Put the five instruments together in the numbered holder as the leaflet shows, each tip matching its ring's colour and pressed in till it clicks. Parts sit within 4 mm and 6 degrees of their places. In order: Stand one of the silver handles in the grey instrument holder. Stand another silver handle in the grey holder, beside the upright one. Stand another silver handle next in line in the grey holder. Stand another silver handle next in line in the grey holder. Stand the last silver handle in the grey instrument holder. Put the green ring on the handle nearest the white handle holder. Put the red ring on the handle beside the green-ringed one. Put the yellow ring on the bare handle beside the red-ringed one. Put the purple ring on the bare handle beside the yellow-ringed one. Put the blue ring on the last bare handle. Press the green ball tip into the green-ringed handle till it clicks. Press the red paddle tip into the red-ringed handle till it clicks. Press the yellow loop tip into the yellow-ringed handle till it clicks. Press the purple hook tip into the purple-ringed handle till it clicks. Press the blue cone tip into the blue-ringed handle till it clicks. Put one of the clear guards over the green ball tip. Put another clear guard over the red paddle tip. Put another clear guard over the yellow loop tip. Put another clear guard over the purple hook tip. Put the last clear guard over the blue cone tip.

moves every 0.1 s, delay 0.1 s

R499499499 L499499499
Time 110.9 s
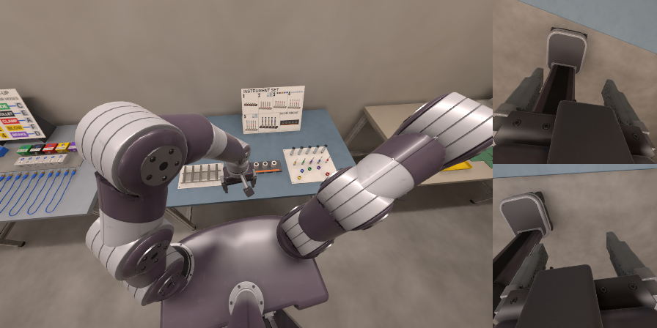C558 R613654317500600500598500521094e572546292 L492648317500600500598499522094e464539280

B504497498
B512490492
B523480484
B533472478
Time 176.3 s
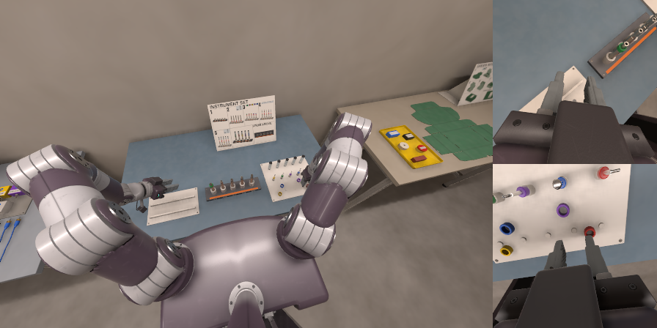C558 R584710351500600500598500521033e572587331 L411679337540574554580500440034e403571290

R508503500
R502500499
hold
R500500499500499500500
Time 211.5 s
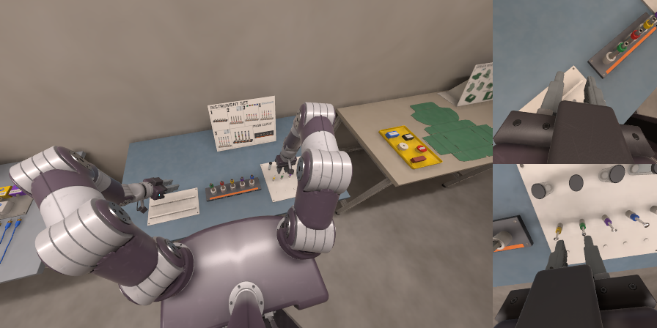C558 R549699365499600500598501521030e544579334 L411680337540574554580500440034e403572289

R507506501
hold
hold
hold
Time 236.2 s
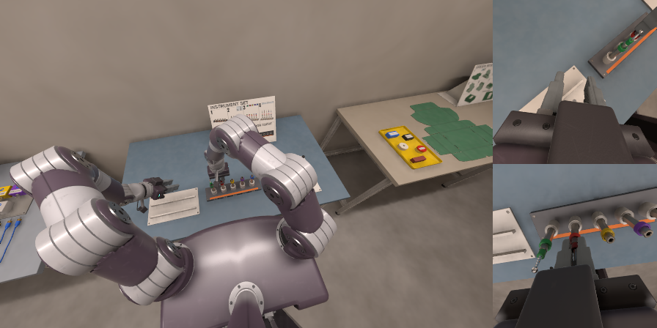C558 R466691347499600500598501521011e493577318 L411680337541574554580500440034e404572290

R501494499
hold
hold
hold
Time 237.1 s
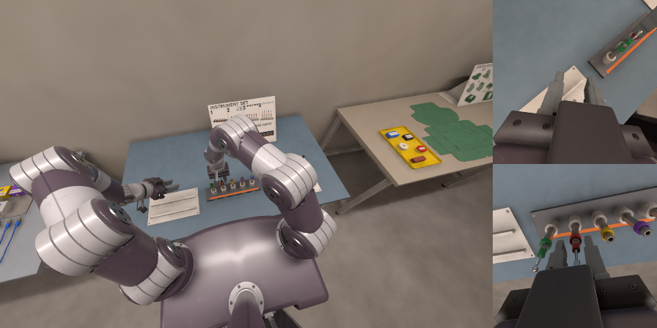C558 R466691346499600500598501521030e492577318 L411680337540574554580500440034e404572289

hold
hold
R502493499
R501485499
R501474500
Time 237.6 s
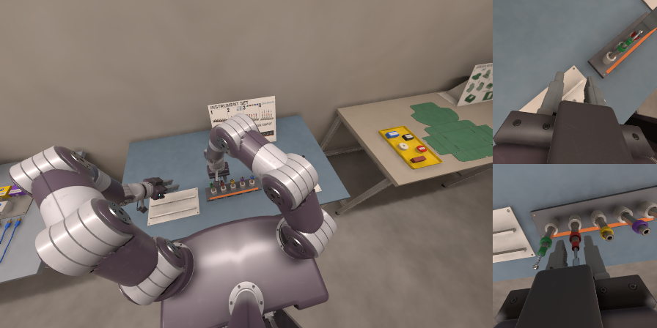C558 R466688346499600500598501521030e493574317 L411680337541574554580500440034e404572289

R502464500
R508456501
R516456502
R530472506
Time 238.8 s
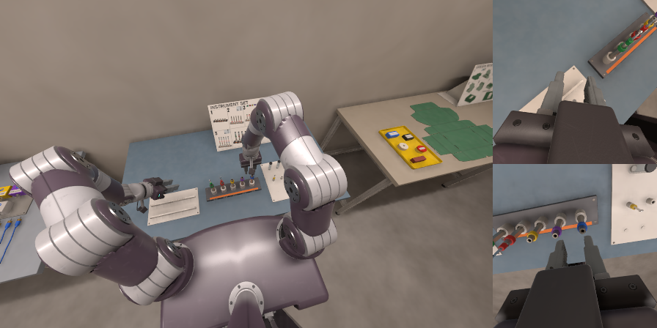C558 R505682355499600500598501522030e516564322 L411680337541574554580500440034e403572290

R547523509
R547523509
R546523510
R544523509
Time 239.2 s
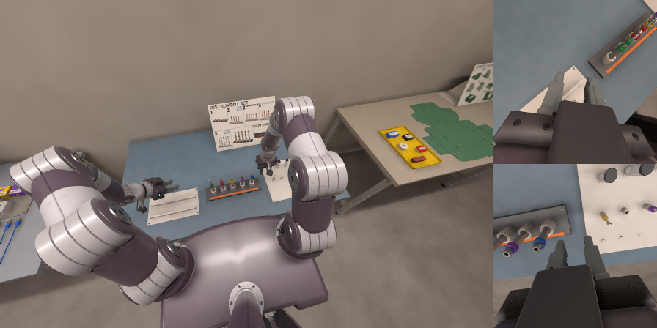C558 R525692360499600500598501522030e527571329 L411680337540574554580500440034e403572289

R538522507
R527517504
R515512502
R507506501
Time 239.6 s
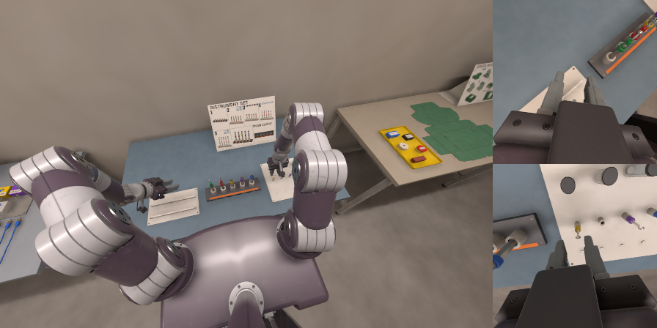C558 R538700363499600500598501522030e537579334 L411680337540574554580500440034e403572289

hold
hold
hold
hold
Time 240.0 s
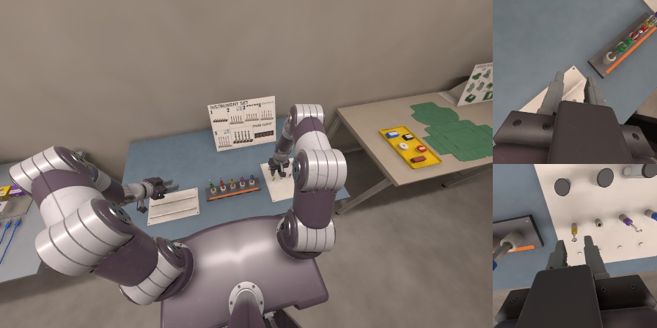C558 R539701363500600500598500522030e539580335 L411680337540574554580500440034e403572289

R500506499
R500513499
R500523498
R500529498
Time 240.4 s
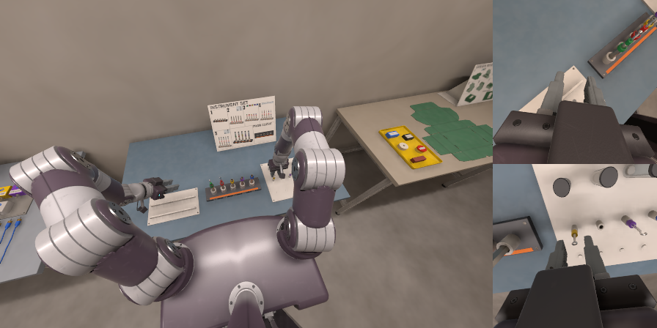C558 R539706363500600500598500522030e538583336 L411680337540574554580500440034e403572289

R500526499
R500517499
R500507499
hold
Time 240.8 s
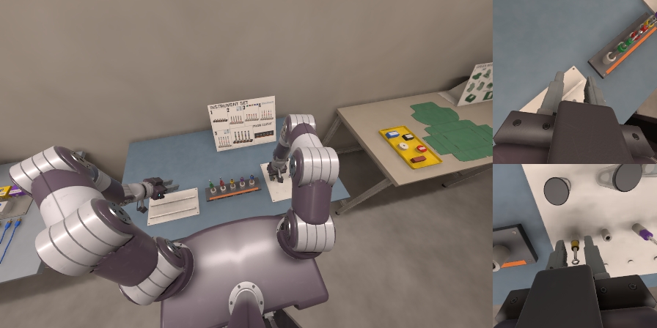C558 R539716363500600500598500522030e538593339 L411680337540574554580500440034e403572289

R501499499
R501500499500500500470
hold
R500499500
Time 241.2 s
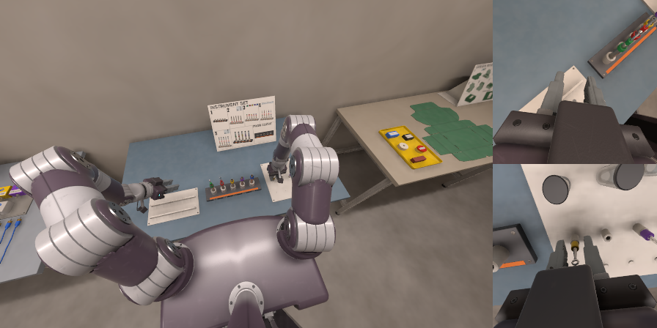C558 R539716363500600500598500522014e538593339 L411680337540574554580500440034e403572289

hold
hold
hold
R501493499
R500484499
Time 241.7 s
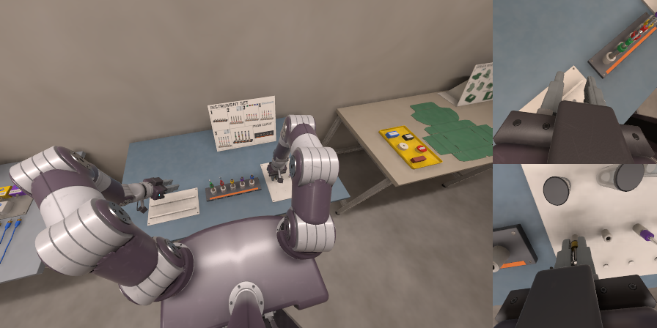C558 R539715363500600500598500522011e538593339 L411680337540574554580500440034e403572289

R499473499
R497464498
R489458496
R480455495
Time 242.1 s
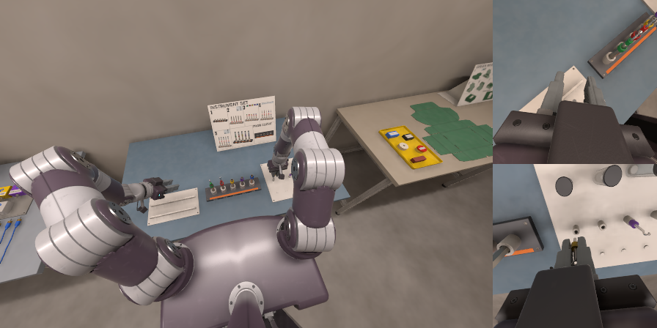C558 R538703362500600501598500522011e538583336 L411680337540574554580500440034e403572289

R470459492
R462467490
R456476488
R453483487
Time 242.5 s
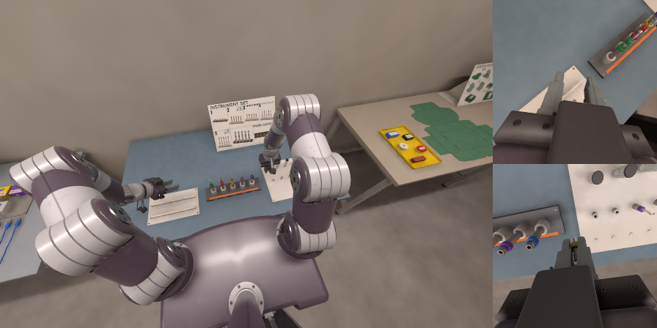C558 R524686359501600501598499521011e529569328 L411680337540574554580500440034e403572290

R450488487
R449492487
R449495486
R450497486
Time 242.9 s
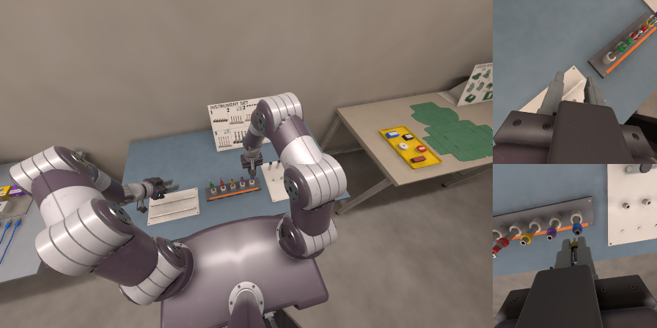C558 R502682354501600501598499521011e516565322 L411680337540574554580500440034e403572290

R452499487
R457501489
R470504491
R483506495
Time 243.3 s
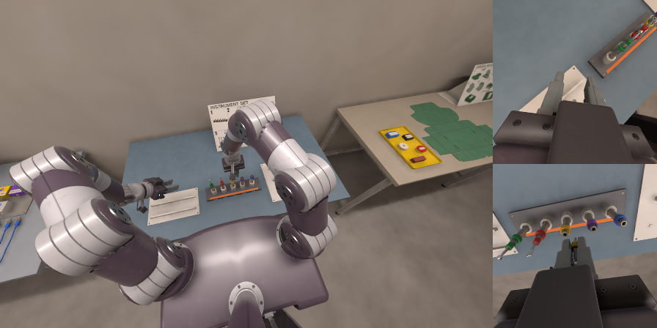C558 R482682350501600500598499522011e504566318 L411680337540574554580500440034e404572290

hold
R499501499
hold
R501499499
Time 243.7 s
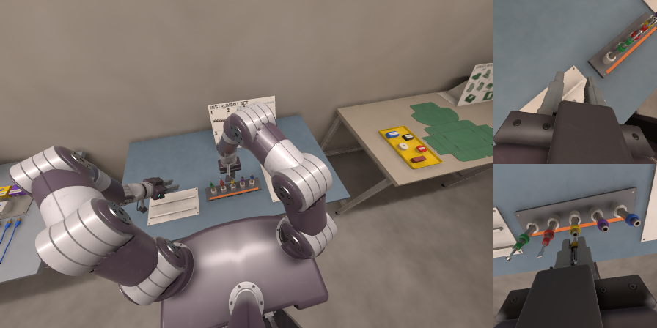C558 R479683349500600500598500522011e501568318 L411680337540574554580500440034e403572289

R501500499
R501504499
R502508499
R502508499
R501507499
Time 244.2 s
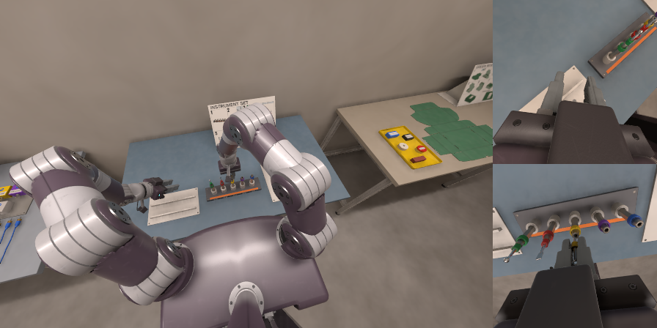C558 R479685349500600500598500522011e501570319 L411680337540574554580500440034e403572290

R501508499
R501509499
R501509499
R502510499
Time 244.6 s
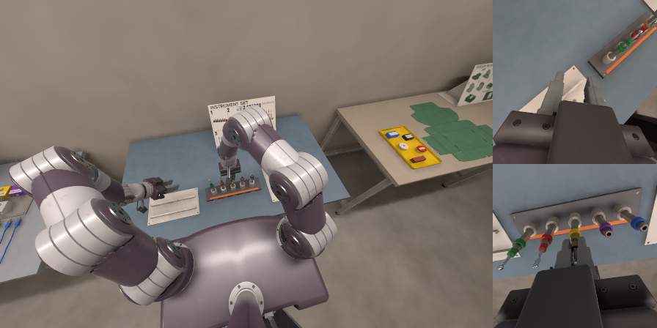C558 R479689349500600500598500522011e500572320 L411680337540574554580500440034e403572290

R502509499
R502510498
R502509498
hold
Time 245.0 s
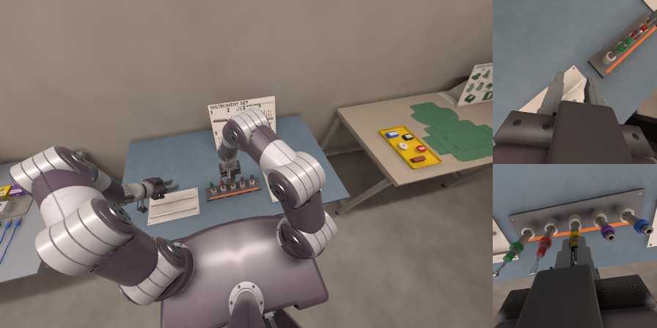C558 R479692349500600500598500522011e499574322 L411680337540574554580500440034e403572290

R502506498
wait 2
R502503498
R502500498
R502497498
R502494498
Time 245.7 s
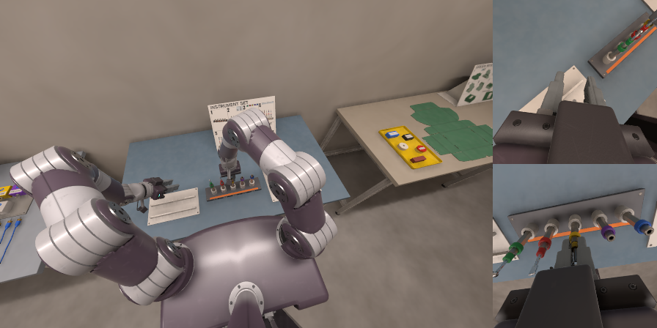C558 R479692349500600500598500522011e499574321 L411680337540574554580500440034e403572290

R501494499
hold
hold
hold
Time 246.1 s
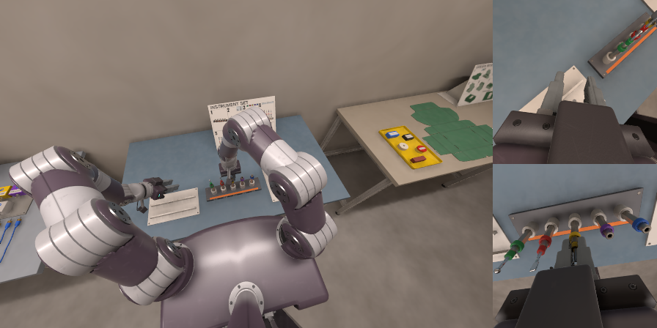C558 R479690349500600500598500522011e500573320 L411680337540574554580500440034e403572290

R501502499
R501504499500500500519
hold
hold
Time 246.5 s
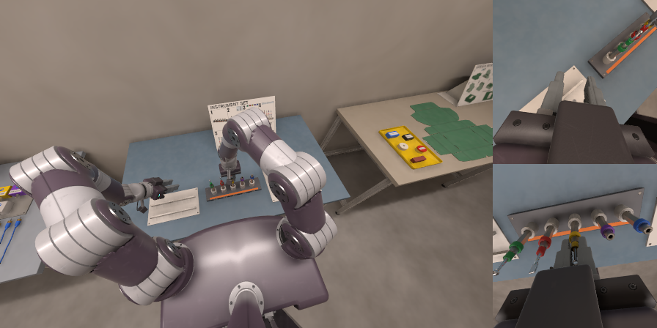C558 R479691349500600500598500522028e499574321 L411680337540574554580500440034e403572289

hold
hold
hold
R501493499
R501485499
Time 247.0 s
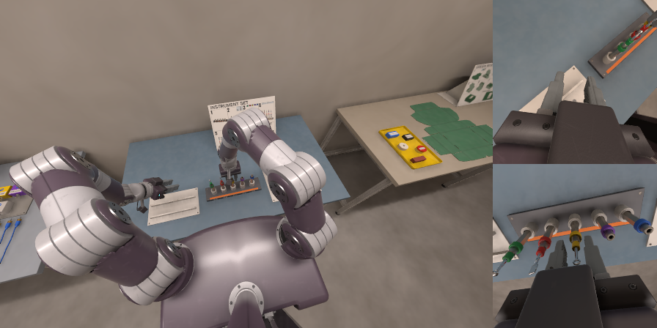C558 R479691349500600500598500522030e499574321 L411680337540574554580500440034e403572290

R502474499
R503464500
R508457501
R516456504
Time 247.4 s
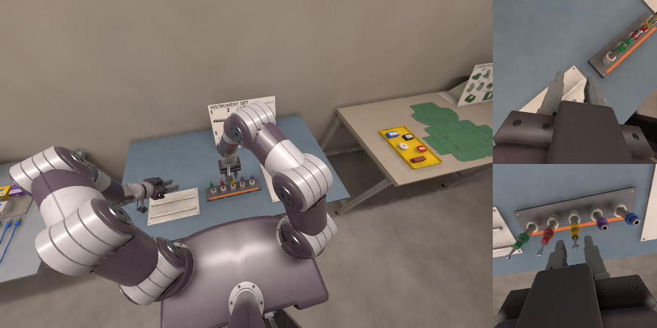C558 R479681349500600500598500522030e502566317 L411680337541574554580500440034e403572289

R530471507
R542488510
R548504511
R548514511
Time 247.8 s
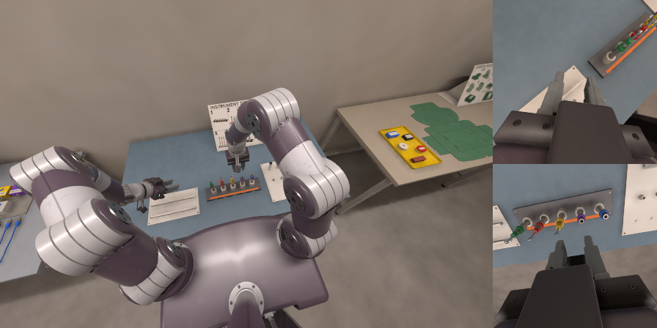C558 R491668352499600500598501522030e512557314 L411680337541574554580500440034e403572290

R548519510
R548520509
R548520510
R548520510
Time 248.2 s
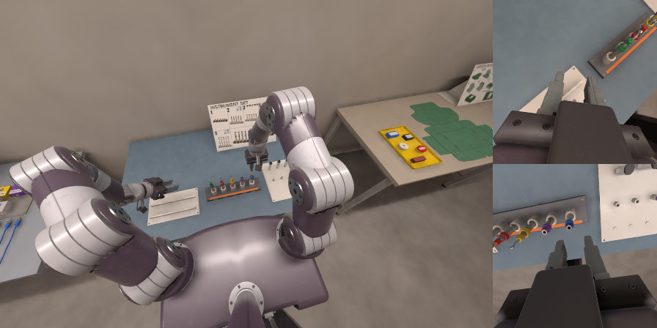C558 R512676356499600500598501522030e522560321 L411680337541574554580500440034e403572289

R548520510
R548521511
R547521510
R547520510
